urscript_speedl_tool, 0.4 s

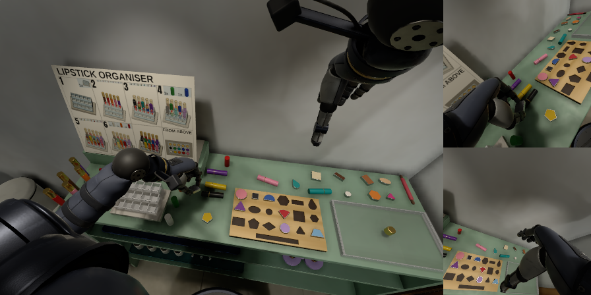R 173 228 272, 0 100 0, 41 0 91, 96, tips 15 -12 123, 21 106 124, 4 106 125, -13 107 122, -28 104 102. L -85 535 310, 19 97 -13, -56 0 -83, 8, tips 15 -32 124, 16 -65 125, 7 -44 66, -10 -42 58, -21 -41 53. Base. Camera 643, 0 75 66, 100 0 0

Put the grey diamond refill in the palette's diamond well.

speedl(in_tool([0.000, 0.000, 0.000, 0.00, 0.00, 0.00]), a=5) # right
rq_move(0) # right
set_thumb([0.000, 0.000, 0.000]) # right
set_index([0.000, 0.000, 0.000]) # right
set_middle([0.000, 0.000, 0.000]) # right
set_ring([0.000, 0.000, 0.000]) # right
set_little([0.000, 0.000, 0.000]) # right
speedl(in_tool([0.213, -0.077, 0.081, -0.05, 0.00, 0.19]), a=5) # left
rq_move(255) # left
set_thumb([0.000, 0.000, 0.000]) # left
set_index([0.000, 0.000, 0.000]) # left
set_middle([0.000, 0.000, 0.000]) # left
set_ring([0.000, 0.000, 0.000]) # left
set_little([0.000, 0.000, 0.000]) # left
set_base([0.000, 0.000, 0.000])
